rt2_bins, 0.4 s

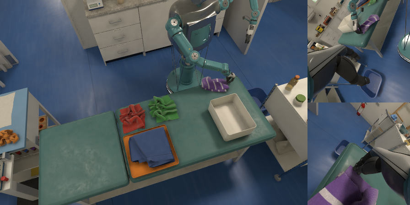R 498 88 717, -4 -11 -99, 35 93 -12, 0, tips 13 50 123, 22 47 125, 3 45 124. L 275 448 873, -4 4 -100, -73 68 5, 70, tips 15 -5 124, 21 -89 125, 4 -89 125. Base. Camera 1273 -982 2253, -50 21 -84, 48 88 -7

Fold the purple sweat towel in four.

0 130 130 141 138 123 128 255 125 99 141 131 149 138 127 141 133 128 128 128 128 128 128 69 128 128 128 128 128 128 128 128 128 128 128 128
